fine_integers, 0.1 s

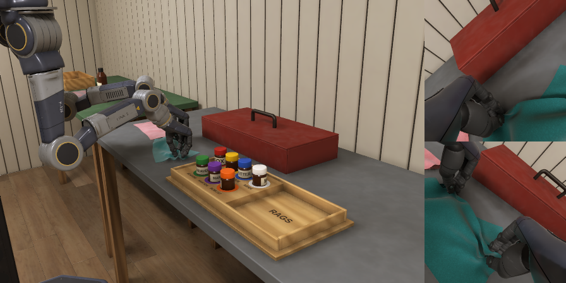R 486 -154 19, 1 8 -100, 100 3 1, 0, tips 14 36 124, 22 49 125, 4 50 125, -13 47 122, -28 49 110. L 573 -9 19, -1 -8 -100, -98 19 -1, 0, tips 15 -35 124, 21 -48 125, 5 -48 126, -13 -47 122, -28 -49 109. Base. Camera -86 -1291 474, 50 80 -32, 84 -54 -4
48579,-15419,1914,-21541,-22173,-960,0,1444,3580,12447,2200,4936,12531,436,4968,12548,-1299,4699,12217,-2765,4883,10961,57322,-873,1898,19645,-23800,819,0,1462,-3522,12435,2095,-4818,12496,489,-4771,12596,-1290,-4690,12206,-2782,-4904,10927,0,0,0

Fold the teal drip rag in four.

48529,-15377,3439,-21553,-22175,-1002,0,1653,5295,11817,1986,3775,12018,466,4455,12297,-1294,4674,12207,-2749,4962,10957,57164,-808,3611,19653,-23810,847,46,1689,-5315,11824,1970,-3787,12103,487,-4164,12283,-1287,-4764,12203,-2780,-4951,10922,-1,5,2
